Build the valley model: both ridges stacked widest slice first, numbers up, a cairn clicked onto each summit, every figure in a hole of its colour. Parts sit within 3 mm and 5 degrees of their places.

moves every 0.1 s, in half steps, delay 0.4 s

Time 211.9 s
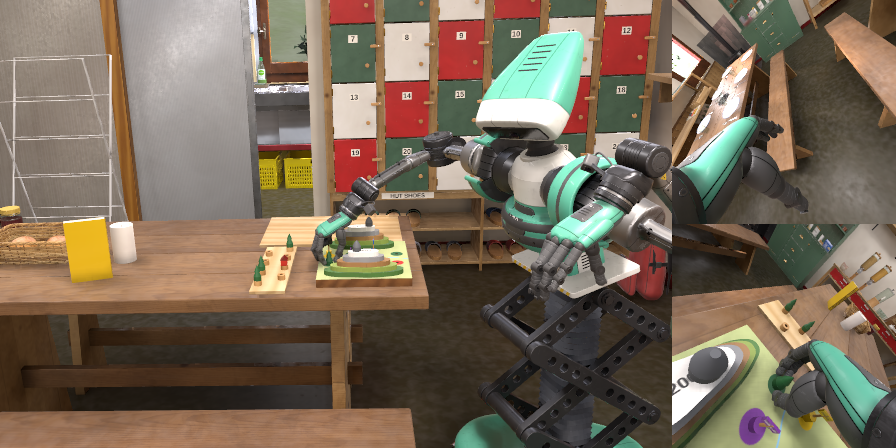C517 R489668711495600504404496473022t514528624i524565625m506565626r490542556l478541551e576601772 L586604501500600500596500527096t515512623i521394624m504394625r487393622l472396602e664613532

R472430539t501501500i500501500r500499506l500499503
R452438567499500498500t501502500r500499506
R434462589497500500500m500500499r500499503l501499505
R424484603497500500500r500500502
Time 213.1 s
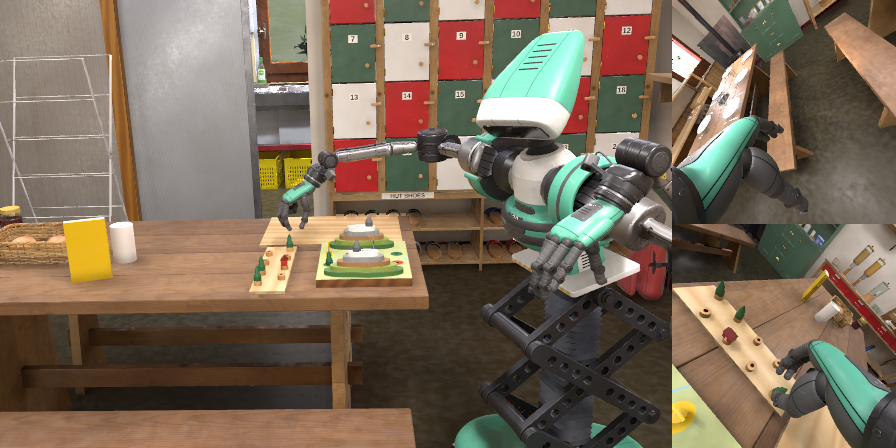C517 R462653749497600500404497473024t515528624i524566625m506566625r490541565l479539559e570597769 L586604501500600500596500527096t515512623i521394624m504394625r487393622l472396602e665613533

hold
hold
hold
hold
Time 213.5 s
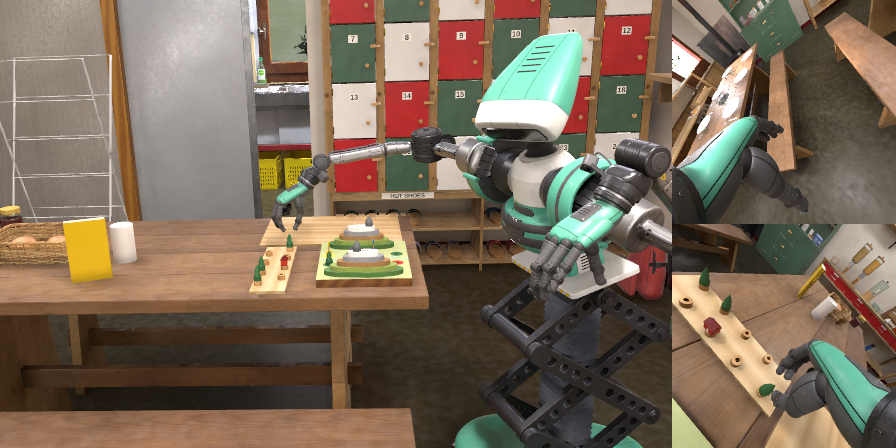C517 R458656753497600500404497473024t515528624i524566625m506566625r490541566l479539560e565597767 L586604501500600500596500527096t515512623i521394624m504394625r487393622l472396602e664613532

R502500499
hold
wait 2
R500500500
hold
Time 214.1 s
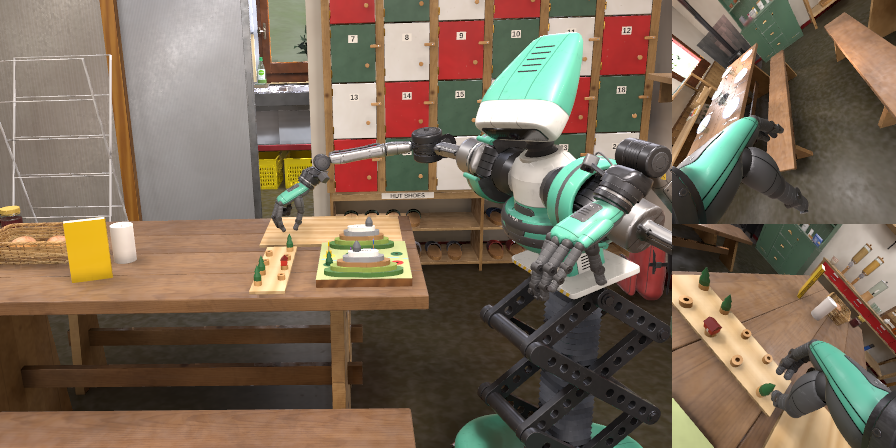C517 R458656753497600500404497473024t515528624i524566625m506566625r490541566l479539560e566597767 L586604501500600500596500527096t515512623i521394624m504394625r487393622l472396602e664613532

hold
R500510500
R500524500
R500538500500500497500
R499542498
R499536498500500500500
R500526500
